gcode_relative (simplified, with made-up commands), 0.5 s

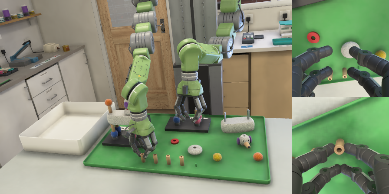R 651 -96 40, 0 -1 -100, -34 -94 1, 10, tips 18 -14 146, 18 12 146, -18 6 145, -18 -5 145. L 535 65 130, 16 -4 -99, 25 97 0, 24, tips 18 20 146, 18 -20 146, -18 -20 146, -18 19 146. Base. Camera 1462 265 647, -85 -34 -40, -31 94 -15

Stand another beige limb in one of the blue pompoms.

T1 G91 G1 X-5.2 Y2.8 Z34.1 A0.0 B0.0 C-2.0 S0.0
T2 G91 G1 X98.0 Y-3.4 Z-37.2 A-0.2 B0.1 C-19.1 S23.7
